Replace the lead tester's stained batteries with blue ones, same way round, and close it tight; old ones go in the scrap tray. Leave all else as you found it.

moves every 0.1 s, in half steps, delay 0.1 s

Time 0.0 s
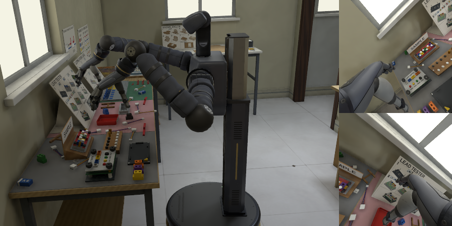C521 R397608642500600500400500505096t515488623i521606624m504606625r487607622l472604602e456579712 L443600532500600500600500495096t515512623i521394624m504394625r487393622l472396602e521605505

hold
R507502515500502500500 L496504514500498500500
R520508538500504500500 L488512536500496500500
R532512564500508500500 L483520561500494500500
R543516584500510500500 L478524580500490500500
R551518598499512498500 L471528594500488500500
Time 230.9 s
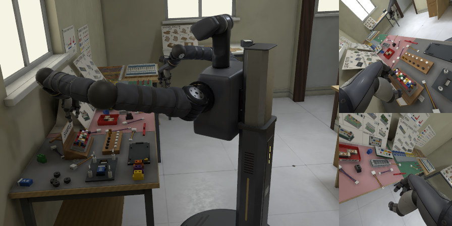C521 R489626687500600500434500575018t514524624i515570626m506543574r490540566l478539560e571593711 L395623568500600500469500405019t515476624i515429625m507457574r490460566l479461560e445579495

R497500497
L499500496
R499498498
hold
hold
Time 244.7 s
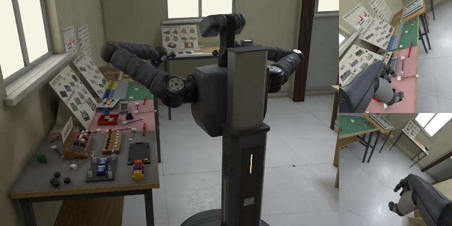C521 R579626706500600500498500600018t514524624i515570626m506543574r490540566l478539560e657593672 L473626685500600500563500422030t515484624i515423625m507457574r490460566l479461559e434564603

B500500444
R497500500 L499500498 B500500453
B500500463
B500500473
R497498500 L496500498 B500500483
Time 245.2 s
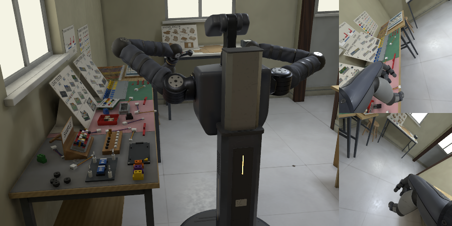C521 R603626700499600500516500599018t514524624i515570626m506543574r490540566l478539560e674593651 L496626699500600500547500412030t515484624i515423625m507457574r490460566l479461559e442564627

R496498501
B505500499
B514500500
B524500500
B533500501
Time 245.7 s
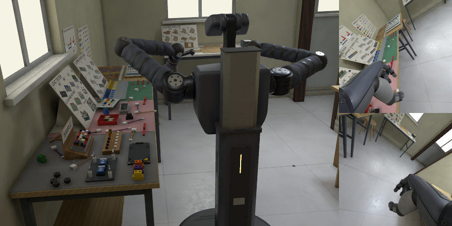C521 R605625702500600501518500598018t514524624i515570626m506543574r490540566l478539560e676593650 L498625703500600501545500411030t515484624i515423625m507457574r490460566l479461559e444564633

B541500500
B549500500
B556500500
L500502503 B561500500
B565500500
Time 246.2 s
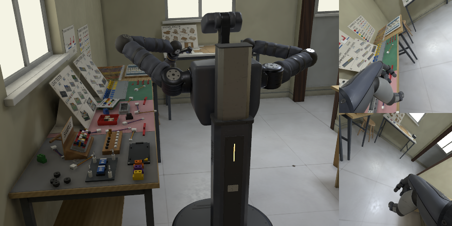C521 R603626728500600500518500598018t514524624i515570626m506543574r490540566l478539560e674593674 L495626729500600500545500411030t515484624i515423625m507457574r490460566l479461559e442564657

B567500500
B568500499
B568500499
B566500500
B562500500
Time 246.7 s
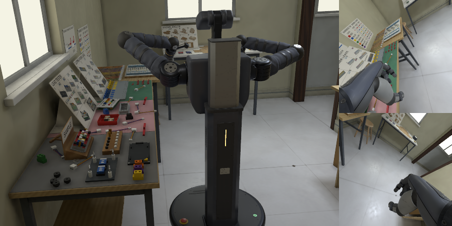C521 R600626765500600500518500598018t514524624i515570626m506543574r490540566l478539560e671593710 L492626767500600500545500411030t515484624i515423625m507457574r490460566l479461559e439564694

B557500499
B551500499
B544500500
B535500500
B526500500
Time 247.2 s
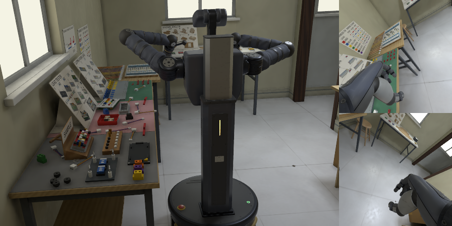C521 R598626792500600500519500598018t514524624i515570626m506543574r490540566l478539560e669593740 L490626793500600500545500411030t515484624i515423625m507457574r490460566l479461559e436564724

B517500500
B508500500
B501500504
B499500513
B500500524
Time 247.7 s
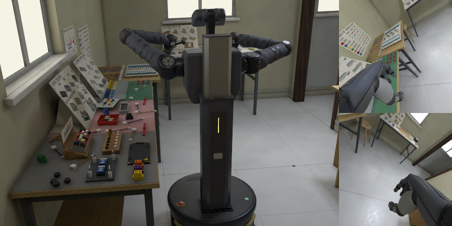C521 R597626800500600500518500598018t514524624i515570626m506543574r490540566l478539560e668593749 L489626800500600500546500411030t515484624i515423625m507457574r490460566l479461559e435564731

L497500500 B500500534
R497502503 L496502501 B500500543
B500500551
R499498498 B500500558
L499500498 B500500565
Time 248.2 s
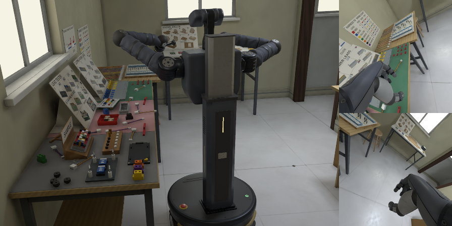C521 R576626806500600500502500600018t514524624i515570626m506543574r490540566l478539560e656593764 L470626789500600500559500419030t515484624i515423625m507457574r490460566l479461559e428564715

R497500500 B500500570
B500500574
L499498498500498500500 B500500577
B500500580
B500500580
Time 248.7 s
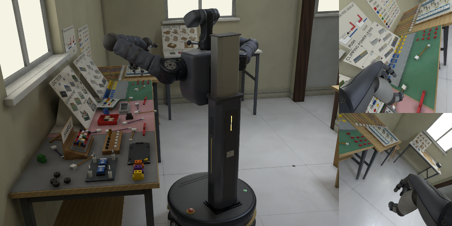C521 R538626807500600500475500597018t514524624i515570626m506543574r490540566l478539560e628593789 L441626762500600500579500439030t515484624i515423625m507457574r490460566l479461559e422564680

B500500579
B500500577
B500500573
B500500568
B500500562
